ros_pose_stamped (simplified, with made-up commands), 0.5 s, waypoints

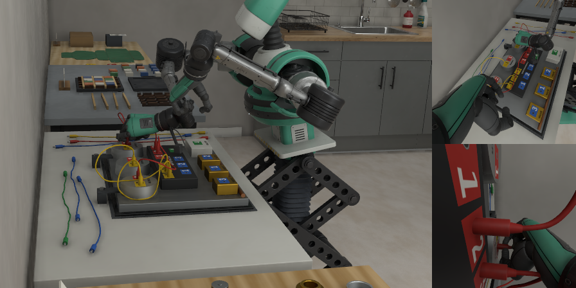R 533 -53 73, 37 -73 -58, 93 31 20, 0, tips 13 36 106, 18 57 109, 7 45 63, -10 43 56, -22 42 51. L 397 369 261, -42 -13 -90, -73 64 25, 12, tips 18 -28 106, 17 -66 108, 7 -43 74, -10 -41 66, -22 -39 60. Base. Camera 766 1971 680, -24 -93 -29, -97 24 4
right_pose: {position: {x: 0.5327, y: -0.0529, z: 0.0735}, orientation: {x: 0.556, y: 0.692, z: -0.190, w: 0.418}}
right_gripper: {position: 0.0000}
right_thumb: {thumb_x: 0.0130, thumb_y: 0.0360, thumb_z: 0.1056}
right_index: {index_x: 0.0184, index_y: 0.0566, index_z: 0.1085}
right_middle: {middle_x: 0.0066, middle_y: 0.0452, middle_z: 0.0629}
right_ring: {ring_x: -0.0101, ring_y: 0.0433, ring_z: 0.0557}
right_little: {little_x: -0.0223, little_y: 0.0420, little_z: 0.0508}
left_pose: {position: {x: 0.3966, y: 0.3689, z: 0.2612}, orientation: {x: 0.423, y: -0.878, z: -0.035, w: 0.223}}
left_gripper: {position: 0.0116}
left_thumb: {thumb_x: 0.0176, thumb_y: -0.0279, thumb_z: 0.1064}
left_index: {index_x: 0.0174, index_y: -0.0656, index_z: 0.1076}
left_middle: {middle_x: 0.0066, middle_y: -0.0434, middle_z: 0.0740}
left_ring: {ring_x: -0.0096, ring_y: -0.0407, ring_z: 0.0657}
left_little: {little_x: -0.0215, little_y: -0.0392, little_z: 0.0597}
base: {forward: 0.0000, left: 0.0000, turn_left: 0.000}

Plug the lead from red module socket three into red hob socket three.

right_pose: {position: {x: 0.5328, y: -0.0533, z: 0.0740}, orientation: {x: 0.556, y: 0.691, z: -0.190, w: 0.420}}
right_gripper: {position: 0.0106}
right_thumb: {thumb_x: 0.0137, thumb_y: 0.0280, thumb_z: 0.1063}
right_index: {index_x: 0.0173, index_y: 0.0662, index_z: 0.1078}
right_middle: {middle_x: 0.0066, middle_y: 0.0442, middle_z: 0.0664}
right_ring: {ring_x: -0.0102, ring_y: 0.0423, ring_z: 0.0572}
right_little: {little_x: -0.0223, little_y: 0.0410, little_z: 0.0518}
left_pose: {position: {x: 0.3960, y: 0.3689, z: 0.2615}, orientation: {x: 0.423, y: -0.878, z: -0.035, w: 0.223}}
left_gripper: {position: 0.0117}
left_thumb: {thumb_x: 0.0176, thumb_y: -0.0280, thumb_z: 0.1063}
left_index: {index_x: 0.0173, index_y: -0.0658, index_z: 0.1074}
left_middle: {middle_x: 0.0066, middle_y: -0.0435, middle_z: 0.0742}
left_ring: {ring_x: -0.0096, ring_y: -0.0407, ring_z: 0.0651}
left_little: {little_x: -0.0214, little_y: -0.0392, little_z: 0.0597}
base: {forward: -0.0002, left: 0.0000, turn_left: 0.000}
